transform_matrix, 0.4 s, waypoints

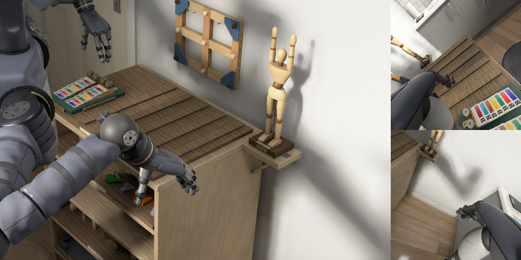R 341 -360 257, 0 0 -100, 94 34 0, 96, tips 15 -12 123, 21 106 124, 4 106 125, -13 107 122, -28 104 102. L 281 515 187, 1 0 -100, -49 87 0, 96, tips 15 12 123, 24 -106 124, 6 -106 125, -10 -41 66, -21 -40 59. Base. Camera 126 -1454 1109, 21 82 -53, 97 -23 4
right matrix: -0.342 0.940 0.002 0.341 0.940 0.342 -0.001 -0.360 -0.002 0.002 -1.000 0.257; gripper: 0.096; thumb: 0.015 -0.012 0.123; index: 0.021 0.106 0.124; middle: 0.004 0.106 0.125; ring: -0.013 0.107 0.122; little: -0.028 0.104 0.102
left matrix: -0.872 -0.490 0.006 0.281 -0.490 0.872 -0.001 0.515 -0.004 -0.004 -1.000 0.187; gripper: 0.096; thumb: 0.015 0.012 0.123; index: 0.024 -0.106 0.124; middle: 0.006 -0.106 0.125; ring: -0.010 -0.041 0.066; little: -0.021 -0.040 0.059
base: 0.000 0.000 0.000

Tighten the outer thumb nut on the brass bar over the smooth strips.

right matrix: -0.341 0.940 0.000 0.342 0.940 0.341 -0.005 -0.359 -0.005 -0.002 -1.000 0.256
left matrix: -0.872 -0.490 0.001 0.279 -0.490 0.872 -0.001 0.516 0.000 -0.001 -1.000 0.189; thumb: 0.015 0.013 0.123
base: 0.001 0.000 0.000
